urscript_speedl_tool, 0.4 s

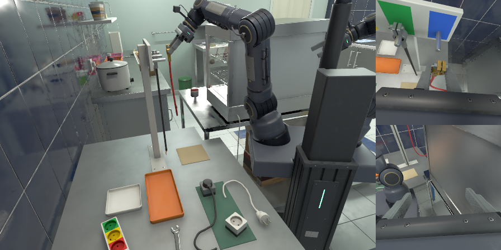R 593 212 1096, -84 49 23, 22 -7 97, 110. L -88 159 1044, -69 72 -7, -22 -12 97, 27. Base. Camera 650, -3 46 89, 100 6 0

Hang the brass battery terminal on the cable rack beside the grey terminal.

speedl(in_tool([0.000, 0.001, 0.001, 0.00, 0.00, 0.00]), a=5) # right
rq_move(0) # right
speedl(in_tool([0.027, -0.006, 0.024, -0.02, -0.01, -0.06]), a=5) # left
rq_move(254) # left
set_base([0.000, 0.000, 0.000])
